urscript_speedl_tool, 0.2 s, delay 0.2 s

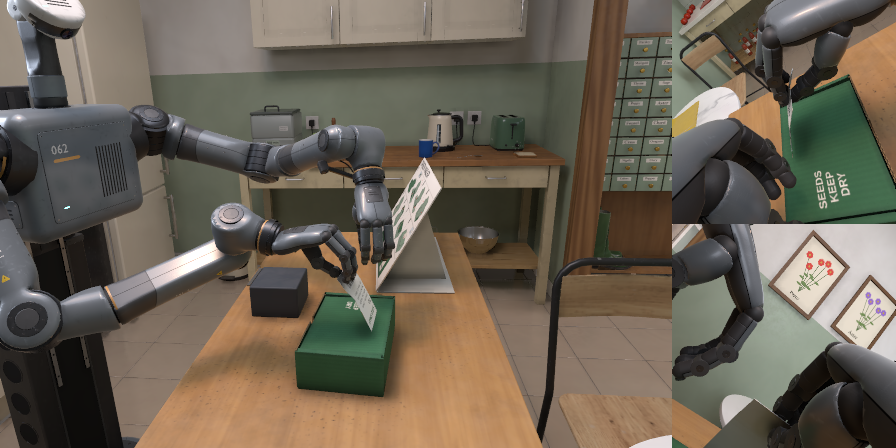R 10 339 795, 63 77 -14, 75 -64 -16, 0, tips 17 39 122, 24 51 124, 6 51 124, -13 49 120. L 51 345 913, -3 99 14, -18 -14 97, 29, tips 16 -24 123, 26 -70 125, 6 -70 125, -15 -70 121. Base. Camera 522, -1 30 95, 100 3 0

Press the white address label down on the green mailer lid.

speedl(in_tool([0.000, -0.003, 0.003, 0.00, 0.00, 0.00]), a=5) # right
rq_move(255) # right
set_thumb([0.000, 0.000, 0.000]) # right
set_index([0.000, 0.000, 0.000]) # right
set_middle([0.000, 0.000, 0.000]) # right
set_ring([0.000, 0.000, 0.000]) # right
speedl(in_tool([0.000, 0.000, 0.000, 0.00, 0.00, 0.00]), a=5) # left
rq_move(177) # left
set_thumb([0.000, 0.000, 0.000]) # left
set_index([0.000, 0.000, 0.000]) # left
set_middle([0.000, 0.000, 0.000]) # left
set_ring([0.000, 0.000, 0.000]) # left
set_base([0.000, 0.000, 0.00])
